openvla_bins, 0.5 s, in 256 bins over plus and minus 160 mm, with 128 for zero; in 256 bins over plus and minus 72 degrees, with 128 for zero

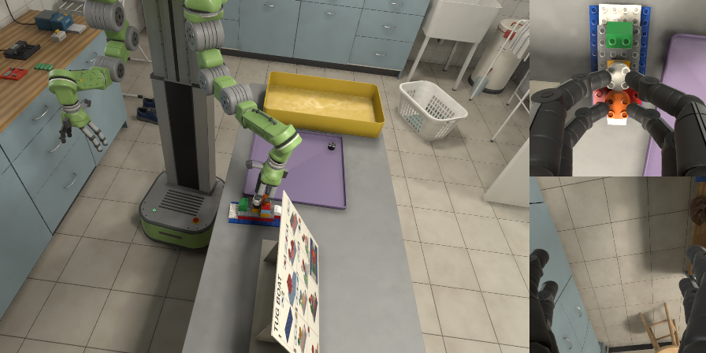R -682 -132 1364, -8 69 72, 97 23 -11, 126, tips 18 -74 147, 18 74 147, -18 74 147, -18 -74 147. L -8 60 1240, -28 67 69, 4 -71 71, 12, tips 18 14 147, 18 -14 147, -18 -16 147, -18 17 147. Base. Camera 1044, 8 -70 -71

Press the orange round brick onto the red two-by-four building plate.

127 127 128 128 128 128 255 128 128 128 128 128 128 128 128 128 128 128 128 126 135 136 128 128 128 25 128 128 128 128 128 128 128 129 126 128 126 127 128 128 128
